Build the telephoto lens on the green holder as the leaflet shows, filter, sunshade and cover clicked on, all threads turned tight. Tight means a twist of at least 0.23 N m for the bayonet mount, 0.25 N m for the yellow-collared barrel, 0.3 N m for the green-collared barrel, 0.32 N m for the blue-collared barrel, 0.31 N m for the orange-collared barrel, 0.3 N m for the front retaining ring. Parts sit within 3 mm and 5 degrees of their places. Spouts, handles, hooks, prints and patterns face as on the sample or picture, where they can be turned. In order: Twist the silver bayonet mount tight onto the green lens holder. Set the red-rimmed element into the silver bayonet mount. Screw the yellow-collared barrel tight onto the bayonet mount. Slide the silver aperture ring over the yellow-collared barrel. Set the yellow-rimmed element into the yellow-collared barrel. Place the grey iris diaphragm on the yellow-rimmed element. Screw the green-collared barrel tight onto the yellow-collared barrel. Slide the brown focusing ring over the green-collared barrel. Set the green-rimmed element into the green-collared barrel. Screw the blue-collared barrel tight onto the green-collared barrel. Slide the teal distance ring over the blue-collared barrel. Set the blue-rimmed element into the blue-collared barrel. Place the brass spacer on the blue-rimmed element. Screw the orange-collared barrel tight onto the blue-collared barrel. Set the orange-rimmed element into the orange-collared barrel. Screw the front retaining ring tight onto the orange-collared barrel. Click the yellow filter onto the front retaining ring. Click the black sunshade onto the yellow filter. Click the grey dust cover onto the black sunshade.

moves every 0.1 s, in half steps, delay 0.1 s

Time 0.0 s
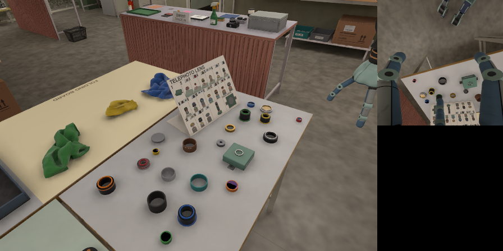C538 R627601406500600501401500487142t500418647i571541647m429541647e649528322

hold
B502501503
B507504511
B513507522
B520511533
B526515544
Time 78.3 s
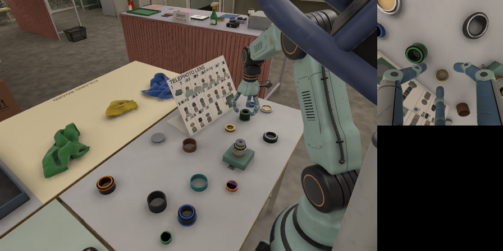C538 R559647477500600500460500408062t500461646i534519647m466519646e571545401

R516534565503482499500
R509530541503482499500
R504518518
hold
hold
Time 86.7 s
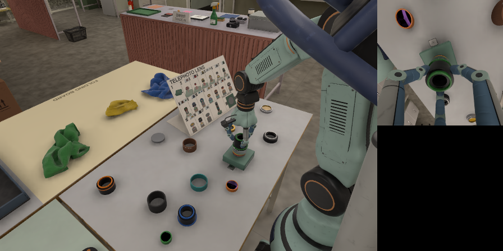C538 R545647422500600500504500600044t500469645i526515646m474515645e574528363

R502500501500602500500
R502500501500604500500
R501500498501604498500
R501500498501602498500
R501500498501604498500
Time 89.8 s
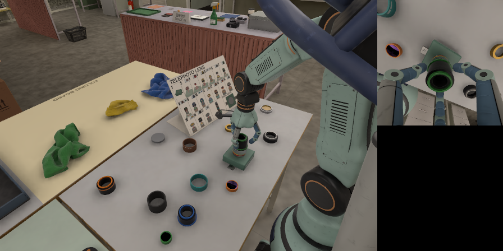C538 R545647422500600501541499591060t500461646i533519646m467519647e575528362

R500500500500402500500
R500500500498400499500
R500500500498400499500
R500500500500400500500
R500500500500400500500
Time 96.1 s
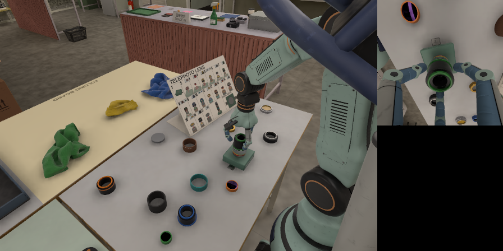C538 R544647422499600501469499595061t500461646i534519647m467519646e574528362

R500500500500400500500
R500500500501402498500
R500500500501402498500
R500500500500406500500t500505500i495497500m505497500
R500500500500428500500t500501500i498499500m502499500
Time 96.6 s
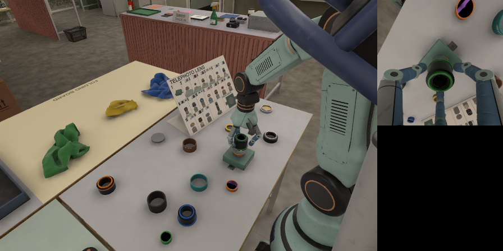C538 R544647422500600501403500522061t500461646i534519647m467519646e574528363

R500500500500454500500t500508498i489494497m510494497
R500500500500476500500t500504500i496498500m504498500
Ri496498501
Ri497498499m502499500
Rt500509497i487492495m512493496
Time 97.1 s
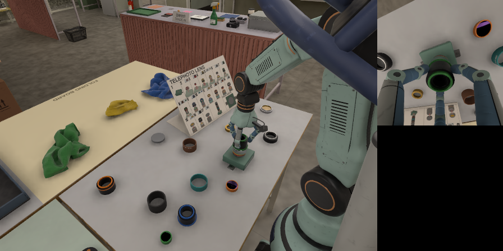C538 R544647422500600501400500492049t500467646i528517646m472516646e574528362

R500502500500508500500t500516494i479487490m521488491
R500502500500546500500t500518493i477486489m523487489
R500500500500588500500m521488490
R500500500500606500500i477488489
R500502500500608500500
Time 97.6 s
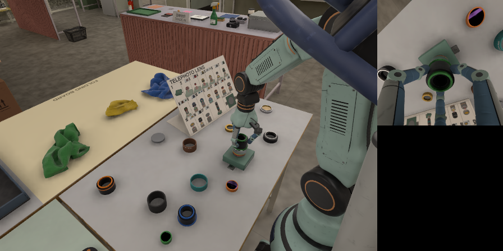C538 R544647422500600501407499536045t500468646i527514646m475515645e575528362

R500500500500608500500m520487490
R500500500500610500500
R500502500500610500500
R500500500500610500500
R500500500499610502500
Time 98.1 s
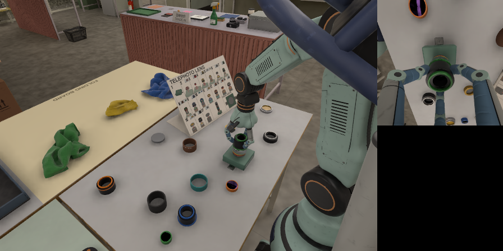C538 R545647422500600501473499596045t500468646i526514645m475515645e574528362

R500500500499608502500
R500500500500610500500
R500500500500610500500
R500500500500608500500
R500500500500608500500
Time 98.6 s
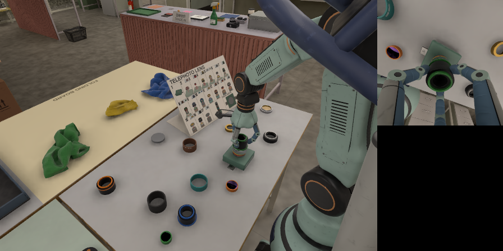C538 R545647422500600501569499573045t500468646i526514645m475515645e574528362

R500500500500602500500
R500500500499590502500
R500500500499576502500
R500500500500564500500i477490490
R500500500500554500500i476493490m519485490
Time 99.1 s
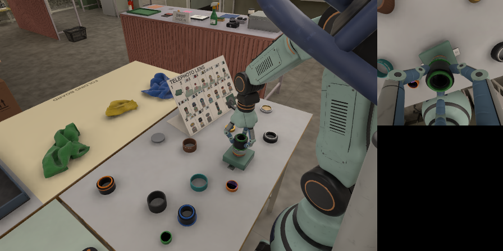C538 R545647422500600500600500492044t500469645i527512645m476516645e574528363

R499500502500546500500
R500502500500538500500i474495489m517482490
R500502500502530501500
R500500500501520498500
R500502500501512498500t500515495i473497490m516479490
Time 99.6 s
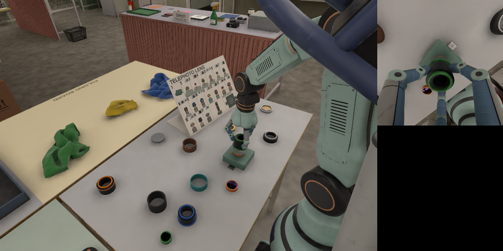C538 R544647422499600501589501455044t500470645i528511645m477518645e574528362

R500502500500508500500i472498490
R500502500500508500500t500514495i472499489m515477489
R500502500500510500500
R500502500501510498500i471501489m514475489
R501502498501508498500
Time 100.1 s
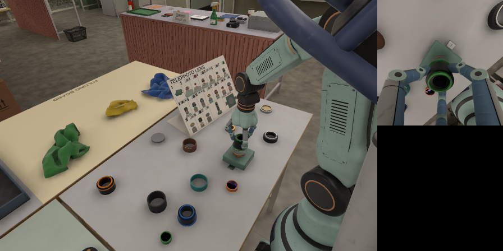C538 R545647423499600501585501448043t500470645i527510645m477520645e574528363

R499502497500510500500i471503489m514474489
R500500500500498500500
Ri471505489m513472489
hold
hold
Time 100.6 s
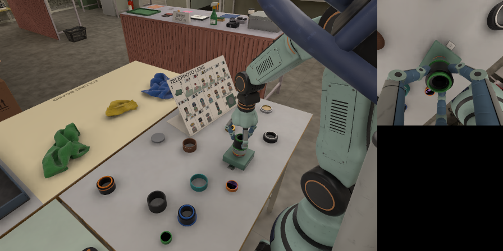C538 R545647423499600501586501449043t500470645i526511645m475519645e574528363

hold
Rt500507498i485502496m508485496
Rt500501500i500499500m501500500
Rt500498500i502501500m498501500
Rt500496500i503502500m496501500
Rt500492500i507507500m493501500
R500496500500500500500t500496501i503506501m496499501
R500476500500500500500t500492501i508508501m492502501
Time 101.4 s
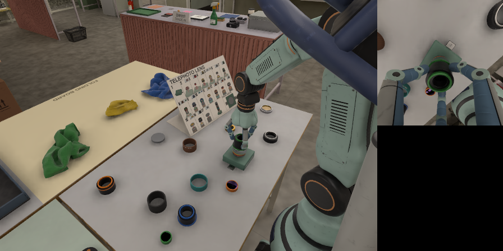C538 R545647423500600501586501448052t500466645i530513646m472521646e574528363

R497456501t500494501i505506500
R490450503500498500500m494501500
R478458507500492500500t500497500
R452480517500488500500i501501500
R428502526500486500500
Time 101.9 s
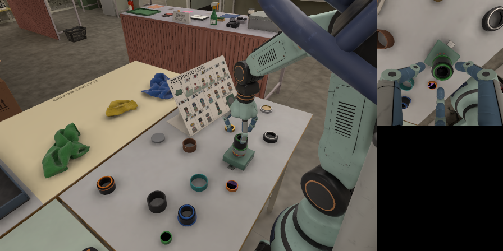C538 R541637424499600501587501452070t500457646i537521646m463522646e576528360

R414516530500484500500
R409524530500484500500
R409530530500484500500
R409536530499484502500
R412542529499484502500
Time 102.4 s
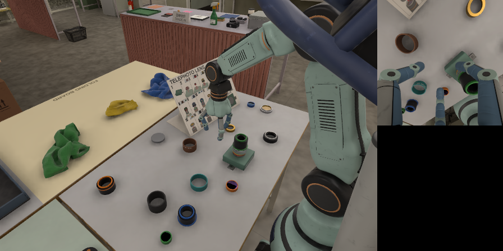C538 R517642432501600501594500465071t500456646i538521646m463522646e561535375

R416544528501484503500
R423546526501484503500
R433546521499486502500
R454542516500486500500
R471534509502484501500
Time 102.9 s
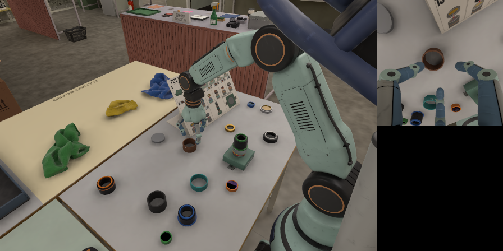C538 R498653438500600500598500478071t500456646i538521646m463522646e549544385

R488518504501490503500
hold
R502500501
hold
R500502500
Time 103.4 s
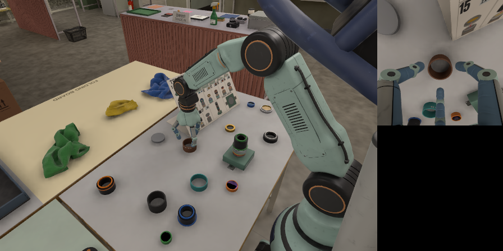C538 R494658439500600501599500485071t500456646i538521646m463522646e545547388

R500514500
R500526500
R500532500
R500532500
R500526500
